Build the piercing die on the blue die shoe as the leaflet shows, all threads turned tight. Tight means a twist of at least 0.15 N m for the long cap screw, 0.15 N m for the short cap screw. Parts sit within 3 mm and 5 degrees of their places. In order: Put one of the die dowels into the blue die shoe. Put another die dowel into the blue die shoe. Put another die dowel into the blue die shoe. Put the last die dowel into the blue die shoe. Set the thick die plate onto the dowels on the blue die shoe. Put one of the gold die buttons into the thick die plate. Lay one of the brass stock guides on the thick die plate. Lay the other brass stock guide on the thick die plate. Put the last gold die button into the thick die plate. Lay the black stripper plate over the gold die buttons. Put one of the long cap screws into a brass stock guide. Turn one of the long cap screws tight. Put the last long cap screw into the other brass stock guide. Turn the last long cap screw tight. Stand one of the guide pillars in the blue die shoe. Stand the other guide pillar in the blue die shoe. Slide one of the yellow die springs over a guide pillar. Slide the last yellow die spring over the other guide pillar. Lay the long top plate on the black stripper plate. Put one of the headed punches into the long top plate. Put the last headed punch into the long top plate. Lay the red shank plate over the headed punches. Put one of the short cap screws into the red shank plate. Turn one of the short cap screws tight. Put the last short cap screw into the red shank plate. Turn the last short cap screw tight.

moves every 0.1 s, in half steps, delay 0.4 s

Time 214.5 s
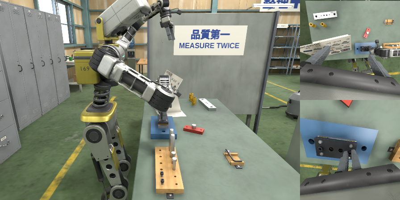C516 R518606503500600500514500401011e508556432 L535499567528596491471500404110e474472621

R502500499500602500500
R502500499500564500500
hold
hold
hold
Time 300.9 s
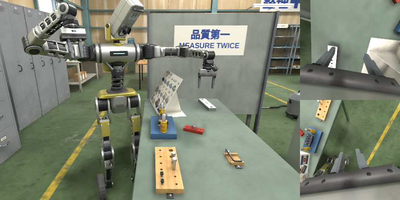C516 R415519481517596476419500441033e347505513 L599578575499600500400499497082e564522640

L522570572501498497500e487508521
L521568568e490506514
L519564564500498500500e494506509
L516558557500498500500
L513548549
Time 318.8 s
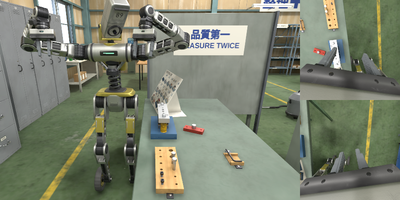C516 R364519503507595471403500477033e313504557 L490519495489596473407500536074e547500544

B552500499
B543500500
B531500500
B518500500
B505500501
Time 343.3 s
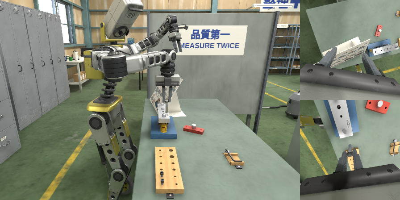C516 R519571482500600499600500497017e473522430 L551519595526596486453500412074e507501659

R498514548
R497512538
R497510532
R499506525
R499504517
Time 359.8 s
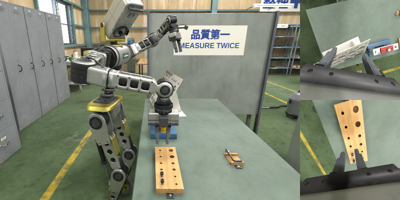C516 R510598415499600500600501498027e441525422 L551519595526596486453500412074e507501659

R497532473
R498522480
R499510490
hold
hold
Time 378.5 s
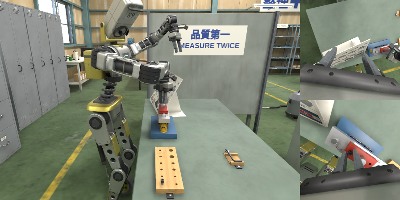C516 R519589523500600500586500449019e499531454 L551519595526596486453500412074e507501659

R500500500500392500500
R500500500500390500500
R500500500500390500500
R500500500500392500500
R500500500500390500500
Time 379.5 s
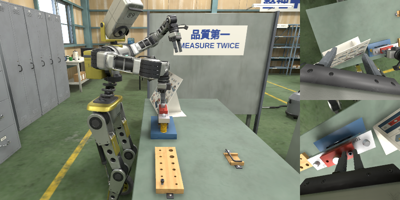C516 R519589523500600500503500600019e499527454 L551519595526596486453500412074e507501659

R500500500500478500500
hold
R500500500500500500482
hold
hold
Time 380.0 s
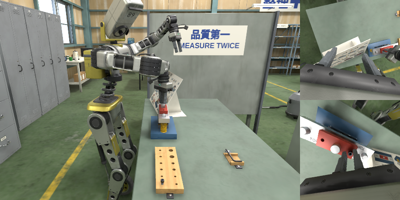C516 R519589523500600500438500578019e500525454 L551519595526596486453500412074e507501659

hold
R501500499500508500500
R501500499500546500500
R501500499500588500500
R501500499500608500500
R501500499500610500500
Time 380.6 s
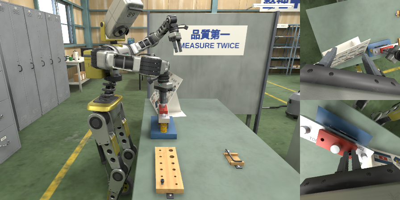C516 R519589524500600500438500579011e500525454 L551519595526596486453500412074e507501659

R501500499500610500500e500502500
R500500497500612500500
R500500497500612500500
R500500497500610500500
R500500497500610500500
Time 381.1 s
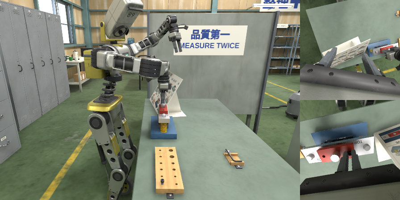C516 R519589524500600500528500596011e499527454 L551519595526596486453500412074e507501659

R500500497500612500500
R500500497499612501500
R499500496499610501500
R499500496500610500500
R499500496500612500500e497506497
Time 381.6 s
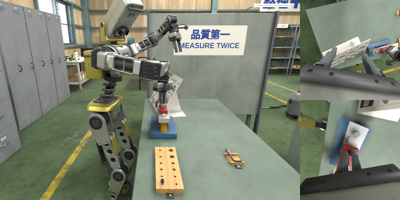C516 R519589524500600500594499534011e499530454 L551519595526596486453500412074e507501659

R499500496499612501500
R499500496499610501500
R497500497499610501500
R497500497499610501500
R497500497500610500500
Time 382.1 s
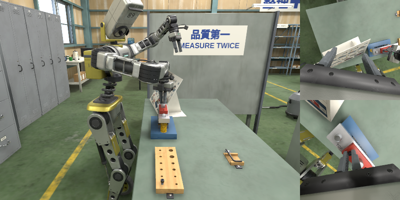C516 R519589524500600501576500435011e499532454 L551519595526596486453500412074e507501659

R497500497500612500500
R497500497500612503500e499508501
R499500499500610503500
R499500499500610500500
R497500500500602500500
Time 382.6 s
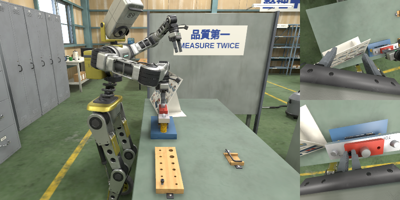C516 R519589524501600500483500401011e498536454 L551519595526596486453500412074e507501659

R499500499500564500500
hold
hold
hold
R499500499500500500510
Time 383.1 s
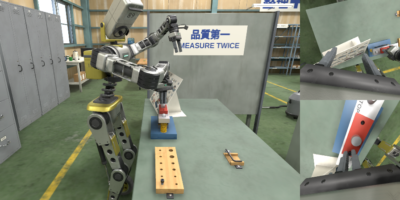C516 R519589523500600500409500459011e497539455 L551519595526596486453500412074e507501659

R499500499500500500508
hold
hold
R501500501500476500500
R501500501500430500500
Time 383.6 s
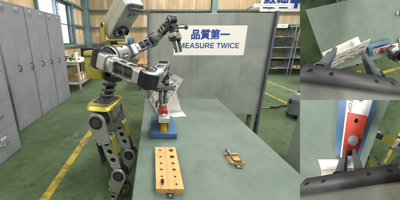C516 R519589523500600500407500463020e497539454 L551519595526596486453500412074e507501659

R500500500500400500500
R500500500500392500500
R499500501500390500500
R500500500500390500500
R500500500500392500500e503480497
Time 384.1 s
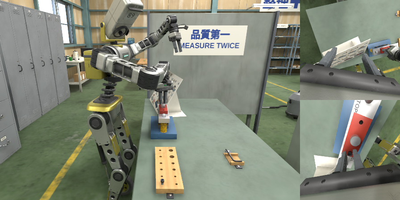C516 R519589523500600500425500433019e498538454 L551519595526596486453500412074e507501659

R500500500500392500500
R500500500500390500500
R500500500500390500500
R500500500500390500500
R500500500500390500500
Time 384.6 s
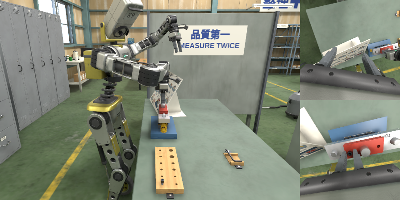C516 R519590523500600500519500402019e498533454 L551519595526596486453500412074e507501659

R500500500500392500500
R500500500500392500500
R500500500500390500500
R500500500500390500500
R500500500500390500500
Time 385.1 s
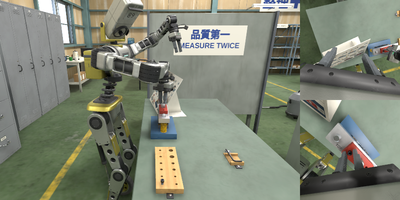C516 R519590523500600500595500467019e499531454 L551519595526596486453500412074e507501659

R500500500500390500500
R500500500500392500500e501484499
R500498500500392500500
R500498500500390500500
R500500500500390500500
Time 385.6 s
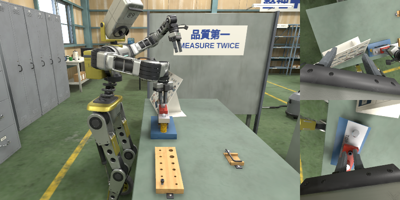C516 R519590523500600500576500565019e499529454 L551519595526596486453500412074e507501659

R500500500500390500500
R500500500500390500500
R500500500500416500500
R500500500500460500500
hold
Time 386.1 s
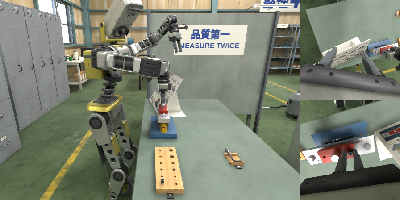C516 R519589523500600500482500598019e499526454 L551519595526596486453500412074e507501659

hold
R500500500500500500482
hold
hold
hold
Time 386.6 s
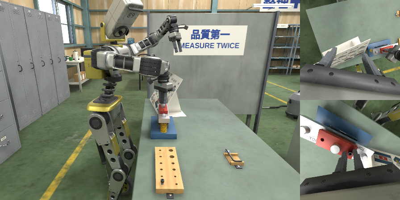C516 R519589523500600500438500578019e499525454 L551519595526596486453500412074e507501659

R501500499500526500500
R500500500499570501500
R501500499499600501500
R501500499500608500500
R501502499499610499500e500504500
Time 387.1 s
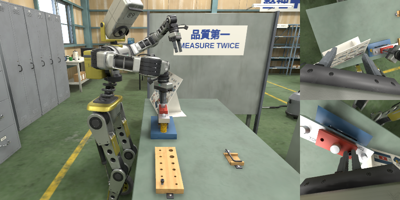C516 R519589524500600501440500580011e499525454 L551519595526596486453500412074e507501659

R501502499499610499500
R500502497500610500500
R500502497500610500500
R500502497500610500500
R500502497500610500500
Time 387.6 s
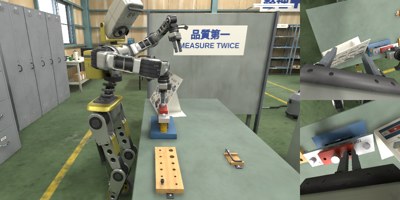C516 R519589524500600500529500596011e500527454 L551519595526596486453500412074e507501659

R500502497500608500500e499504499
R500502497499608501500
R499502496499610501500
R499502496500610500500
R499502496499610501500
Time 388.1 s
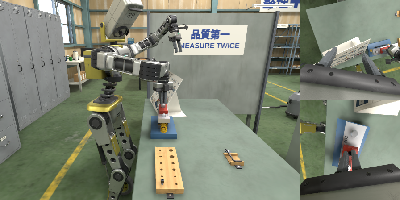C516 R519589524500600501597500523011e499530454 L551519595526596486453500412074e507501659

R499502496499610501500
R497502497499610501500
R497502497499610501500
R497502497499608501500
R497502497499608501500e499504499
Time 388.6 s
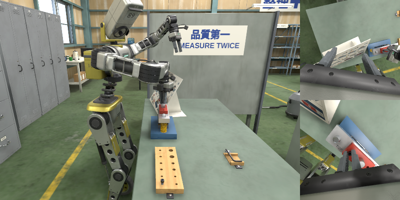C516 R519590524500600500569500428011e499533454 L551519595526596486453500412074e507501659

R497502497500610500500
R497502497501610501500
R499502499500610503500
R497502500499610501500
R497502500500584500500
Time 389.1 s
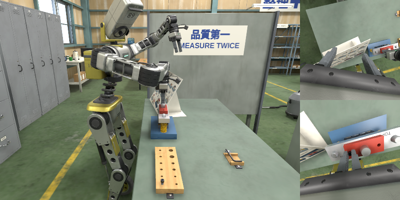C516 R519590524501600500472500404011e498535454 L551519595526596486453500412074e507501659

R497502500500540500500
hold
hold
R499502499501498501510
R499502499501498501508
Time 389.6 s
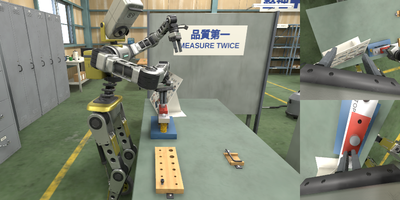C516 R519590523500600500408500462011e497539455 L551519595526596486453500412074e507501659

R500500500500500500500
hold
R500500500500492500500
R500500500500454500500
R500500500500412500500
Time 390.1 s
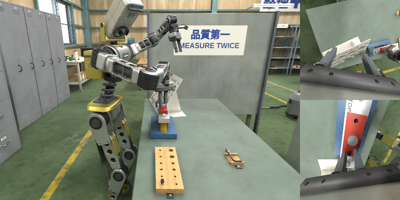C516 R519590523500600500407500463019e497539454 L551519595526596486453500412074e507501659

R500500500500394500500
R500500500500390500500
R500500500500390500500
R500500500500392500500
R500500500500392500500
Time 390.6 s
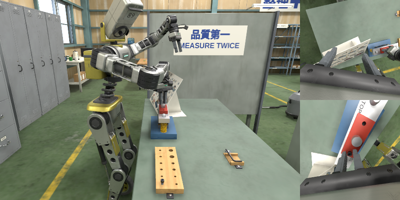C516 R519590523500600500432500426019e498537454 L551519595526596486453500412074e507501659

R500500500500390500500e504482502
R500500500500390500500
R500500500501390499500
R500498500501390499500
R500498500500390500500
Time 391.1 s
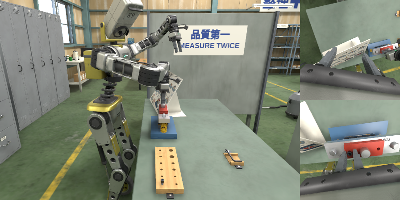C516 R519590523500600500529500404019e498533454 L551519595526596486453500412074e507501659

R500500500500392500500
R500502500500392500500
R500500500500390500500
R500500500500390500500
R500500500500390500500
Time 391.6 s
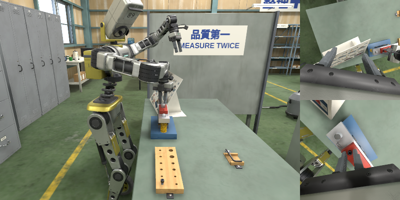C516 R519590523500600500597500477019e499531454 L551519595526596486453500412074e507501659

R500500500500390500500e504482504
R500500500500392500500
R500500500500392500500
R500500500500390500500
R500500500500390500500
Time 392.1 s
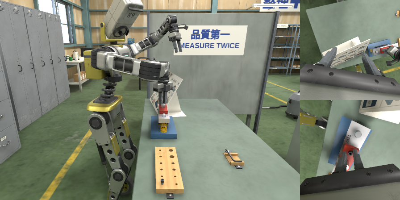C516 R519590523500600500569500573019e499528454 L551519595526596486453500412074e507501659

R500500500500390500500
R500500500500398500500
R500500500500438500500
R500500500500478500500
hold
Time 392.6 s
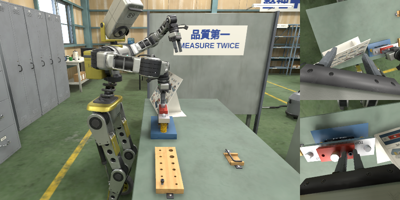C516 R519590523500600500472500596019e499526454 L551519595526596486453500412074e507501659

R500500500500500500482
hold
hold
hold
R500500500500508500500
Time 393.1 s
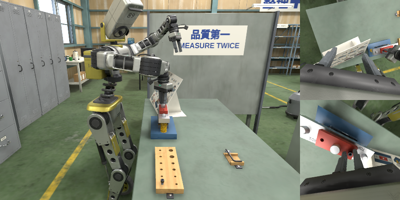C516 R519590523500600500438500578019e500525454 L551519595526596486453500412074e507501659

R500500500500548500500
R500500500500588500500
R501500499500606500500
R501500499499608501500
R501500499499610501500e501498501
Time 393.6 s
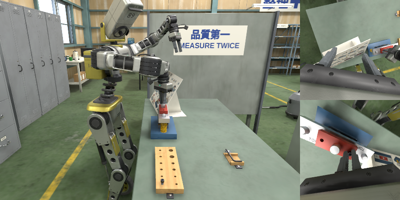C516 R519590523500600501444499583011e499526454 L551519595526596486453500412074e507501659

R501500499500610500500
R501500499499610499500
R500500497500610500500
R502500496500610500500
R502500496499610501500
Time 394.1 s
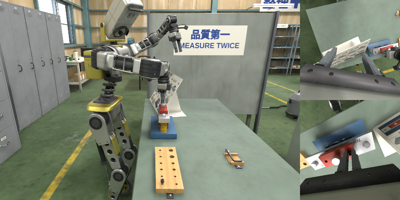C516 R519590524500600500539500592011e499527454 L551519595526596486453500412074e507501659

R500500497499610501500
R499500496499610501500
R499500496499608501500
R499500496499608501500
R499500496499610501500
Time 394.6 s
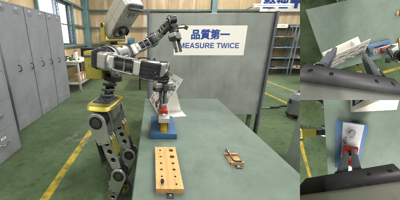C516 R519590524500600501599500512011e499530454 L551519595526596486453500412074e507501659

R499500496499610501500
R497500497499610501500
R497500497499610501500e499504499
R497500497499610501500
R497500497500608503500
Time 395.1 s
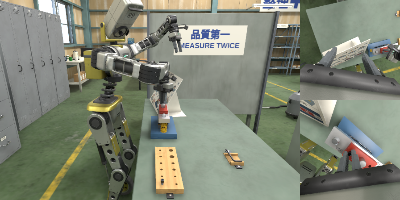C516 R519590524500600501561500421011e498534454 L551519595526596486453500412074e507501659

R496500498500608503500
R496500498499610501500
R497500500500610500500
R497500500500602500500
R497500500500562500500
